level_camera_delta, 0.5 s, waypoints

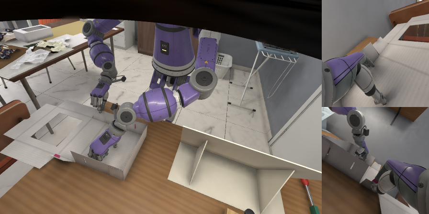R -243 559 580, -4 89 -46, -22 -45 -86, 0, tips 16 41 123, 17 53 124, 6 44 70, -10 40 62. L -181 594 363, -8 99 7, 70 1 71, 67, tips 14 11 122, 15 -100 125, 6 -43 74, -10 -40 66. Base. Camera 607, 6 66 75, 100 -10 0

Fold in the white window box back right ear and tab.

R499499498500500500500t500507498i501494498m500500494r500502495 L503514503500499500485t505498500i501508502m500500499r500500500 B500500500
